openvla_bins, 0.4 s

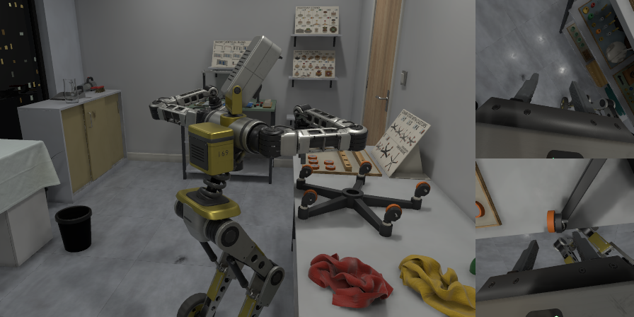R 281 -1 1616, 5 94 35, -3 35 -94, 68. L -76 -177 2010, 30 81 50, 60 25 -76, 62. Base. Camera 634, 0 -95 -31

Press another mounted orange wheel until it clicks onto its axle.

144 134 122 121 155 147 157 128 128 128 128 128 128 143 128 128 128
